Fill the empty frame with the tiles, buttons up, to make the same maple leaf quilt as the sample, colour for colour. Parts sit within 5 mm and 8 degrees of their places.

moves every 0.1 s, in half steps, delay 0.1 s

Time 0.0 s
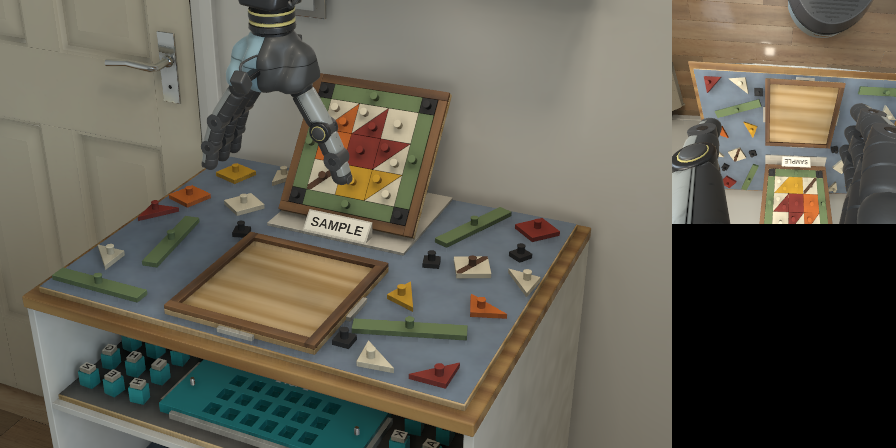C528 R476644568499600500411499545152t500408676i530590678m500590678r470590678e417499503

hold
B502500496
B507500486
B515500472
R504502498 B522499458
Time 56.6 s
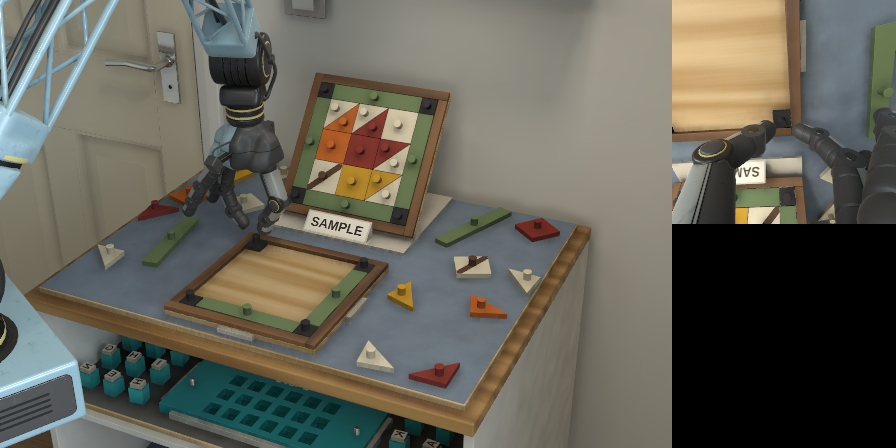C528 R460699630500600500417500555020t500477676i530614666m500521678r470613666e440546551

R433498517500496500500i500507494r500505496
R413500522500494500500
R401502524500492500500i500503498
R396502523501492502500r500503497
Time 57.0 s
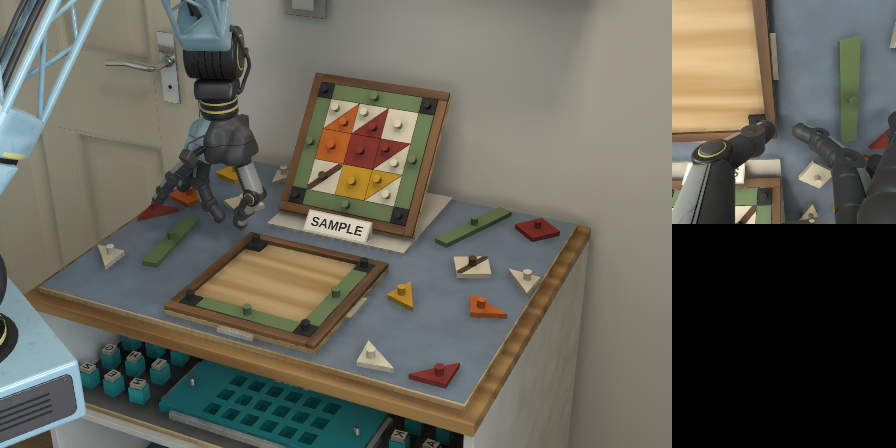C528 R448697633500600500415500553020t500477676i530623658m500521678r470622660e435545553

R406504521501494502500
R422506518500494500500
R444506512
R465504510
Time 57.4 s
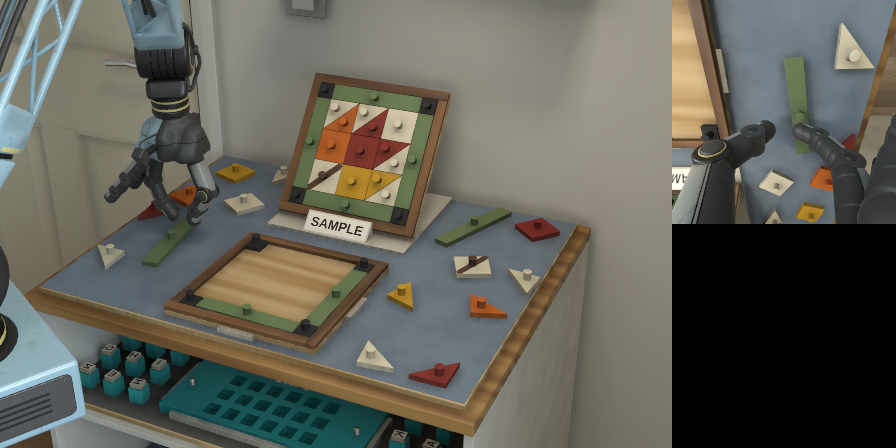C528 R427699637501600500413501548020t500477676i530625657m500521678r470625657e426544560

R484502503
hold
R500500500
hold
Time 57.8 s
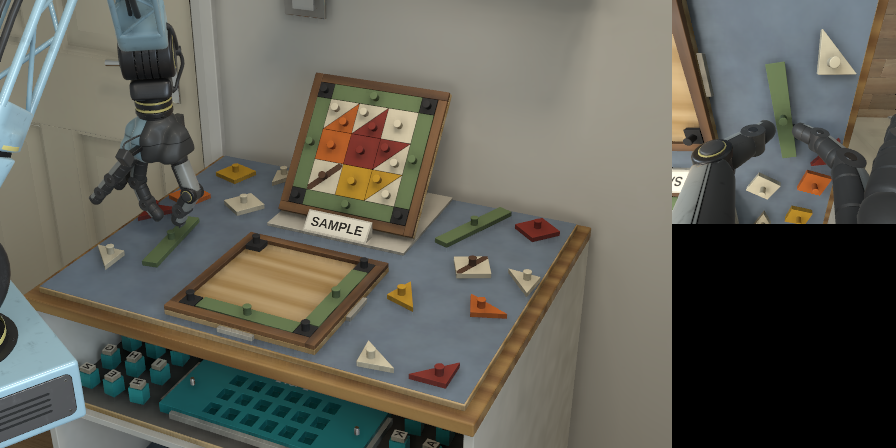C528 R424699638501600500412501548020t500477676i530625657m500521678r470625657e426544560

R500502500
R501518502
R503534503t500503500m500498500
R503538503t500506500m500495500
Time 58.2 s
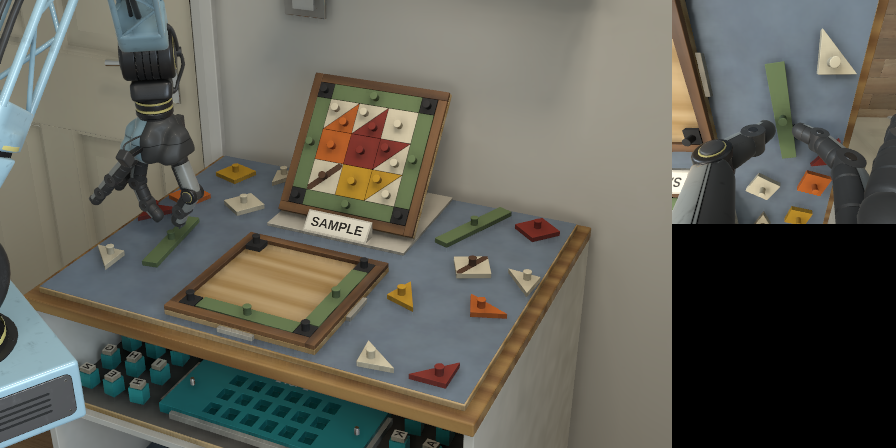C528 R424700638501600500412500548020t500477676i530625657m500521678r470625657e426544561

R500532500
R497518499t500506500m500495500
R500510500t500506500m500495500
Rt500503499m500498500
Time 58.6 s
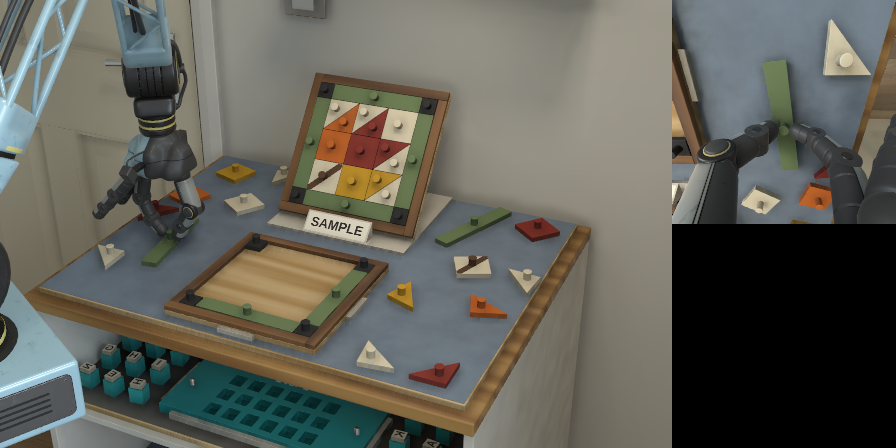C528 R424707639500600500412500548011t500482677i530625657m500516678r470625657e428548565

Rt500504498i500497503m500495498r500495504
Ri500494505r500493506
R500502500t500504498i500493506r500493506
R500492500i500494505m500496499r500492506
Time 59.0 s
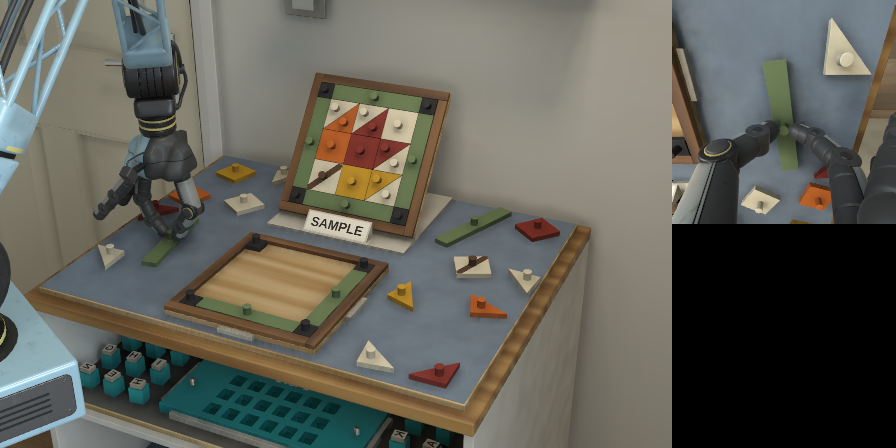C528 R424707639500600500412500548010t500482676i530621660m500515678r470620661e428548565

R500478500i500494505r500492506
R503464497r500493505
R507456490i500497502r500494504
R517454479500502500500i500499500m500495498
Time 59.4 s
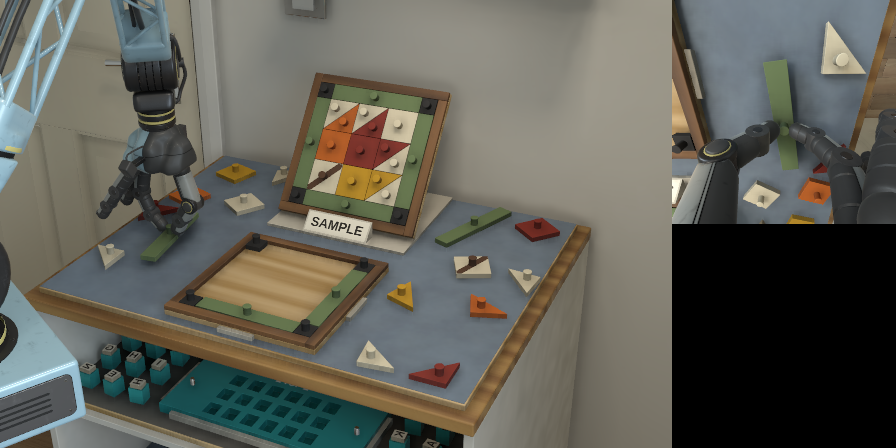C528 R425703638501600500412500548010t500483676i530616665m500516678r470612667e427546563

R530458464498506501500
R547474445499508503500
R561492426501510502500
R573502414500512500500
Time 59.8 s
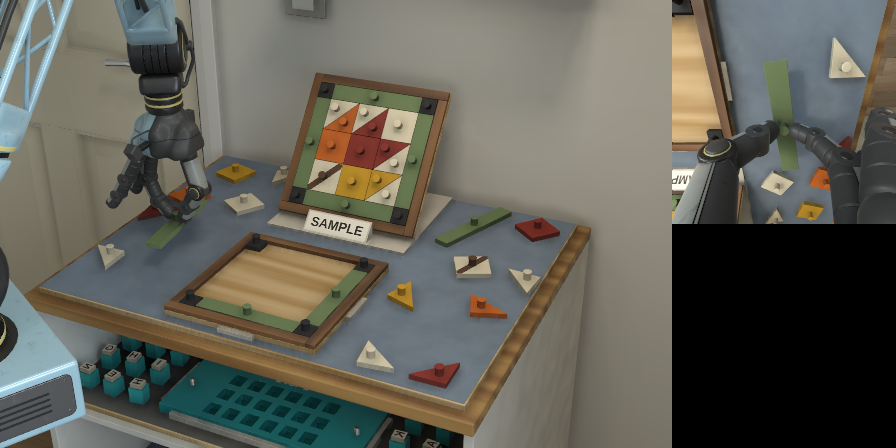C528 R432695630500600500414500552010t500483676i530609669m500516678r470609669e427539550

R574502411499512498500
R567506421498512501500
R556508435498510501500
R540510453
